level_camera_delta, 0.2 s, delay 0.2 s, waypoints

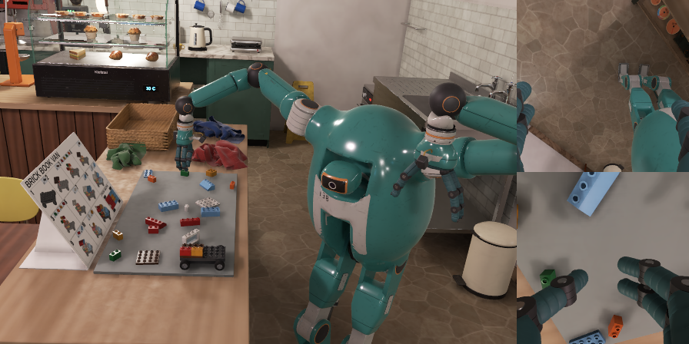R -246 714 1718, 0 100 -2, -25 -2 -97, 27, tips 0 -23 146, 12 22 147, -12 21 146. L 399 467 970, 0 100 0, -72 0 69, 126, tips 0 75 145, 12 -74 147, -12 -74 147. Base. Camera 807, 2 39 92, 100 -5 0

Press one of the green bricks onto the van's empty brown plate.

R491506556501497500500t500500500i500499500m500500500 L500501500500500500500 B500500500
